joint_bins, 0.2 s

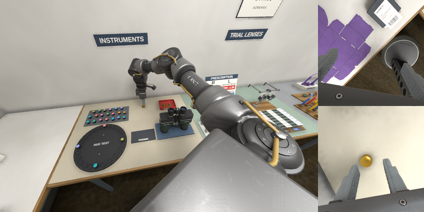R joints 97 22 -127 54 -66 25 -116, 659 -341 923, -1 0 -100, -88 48 1, 42. L joints -3 142 2 102 -73 50 112, 372 529 1269, 0 0 -100, 0 -100 0, 110. Torso joints 765. Base. Head -39 44. Camera 115 -51 1465, 56 -45 -70, -63 -78 0

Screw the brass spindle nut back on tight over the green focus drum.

121 120 122 110 131 136 123 97 128 128 128 128 128 128 128 255 128 128 128 128 128 128
